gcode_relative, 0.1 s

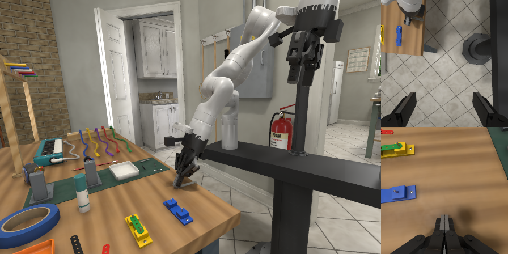R 607 -169 807, 46 -15 -88, -32 -95 -1, 0. L 443 105 1088, 6 -12 -99, -99 10 -7, 85. Camera 951 223 1070, -70 -68 -19, -69 72 -4

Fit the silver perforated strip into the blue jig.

T1 G91 G1 X-2.7 Y0.5 Z0.0
